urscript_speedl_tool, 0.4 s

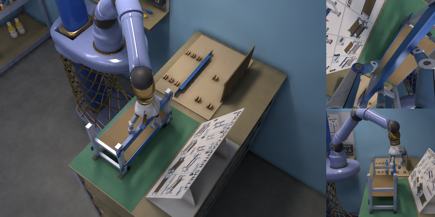R -37 1045 619, 9 99 -8, -80 12 58, 91, tips 0 -7 146, 66 39 147, -66 39 146. Base. Camera 1259, 1 83 55, 100 -1 0

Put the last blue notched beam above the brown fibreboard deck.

speedl(in_tool([-0.035, 0.010, -0.091, -0.02, -0.08, -0.67]), a=5)
rq_move(88)
set_thumb([0.000, -0.002, 0.003])
set_index([0.002, 0.001, -0.001])
set_middle([0.000, 0.000, 0.000])
set_base([0.000, 0.000, 0.000])
